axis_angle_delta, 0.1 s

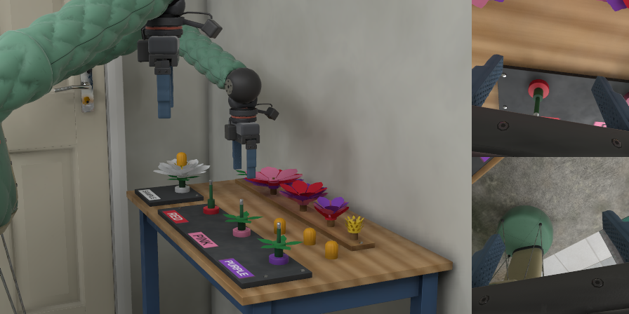R 547 -372 362, 0 0 -100, 0 -100 0, 110. L 710 181 117, 0 -1 -100, 26 -97 1, 100. Camera 612 -1720 565, 4 98 -21, 100 -4 -1

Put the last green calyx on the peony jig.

right position: 0.0 0.0 0.0; rotation: -0.91 -0.42 0.08 0.1
left position: 0.4 5.6 0.0; rotation: 0.01 0.01 1.00 6.4
